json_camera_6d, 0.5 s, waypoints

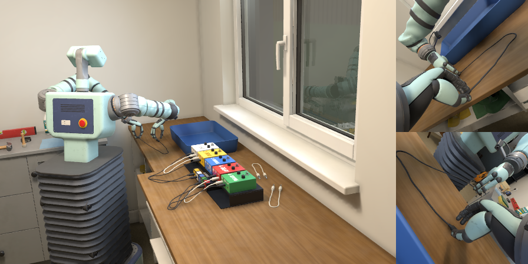R -245 32 2641, 5 96 28, -87 18 -46, 20, tips 13 23 104, 20 56 105, 5 56 105. L -358 26 2557, 6 96 28, -87 19 -45, 5, tips 13 -30 105, 20 -47 106, 7 -48 105. Base. Camera 804, -5 -96 -29
{"right": {"position": [-0.245, 0.032, 2.641], "rotation": [0.488, 0.223, -0.844, -0.871, 0.178, -0.457], "gripper": 0.020, "thumb": [0.013, 0.023, 0.104], "index": [0.020, 0.056, 0.105], "middle": [0.005, 0.056, 0.105]}, "left": {"position": [-0.358, 0.026, 2.557], "rotation": [0.482, 0.223, -0.847, -0.874, 0.185, -0.449], "gripper": 0.005, "thumb": [0.013, -0.030, 0.105], "index": [0.020, -0.047, 0.106], "middle": [0.007, -0.048, 0.105]}, "base": [0.000, 0.000, 0.000]}

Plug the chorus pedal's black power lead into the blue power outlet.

{"right": {"position": [-0.244, 0.049, 2.648], "rotation": [0.491, 0.226, -0.841, -0.869, 0.187, -0.457], "gripper": 0.021, "thumb": [0.013, 0.023, 0.104], "index": [0.021, 0.056, 0.105], "middle": [0.005, 0.057, 0.105]}, "left": {"position": [-0.358, 0.026, 2.555], "rotation": [0.475, 0.224, -0.851, -0.878, 0.184, -0.441], "gripper": 0.000, "thumb": [0.015, -0.050, 0.096], "index": [0.018, -0.036, 0.101], "middle": [0.005, -0.038, 0.101]}, "base": [0.000, 0.000, 0.000]}
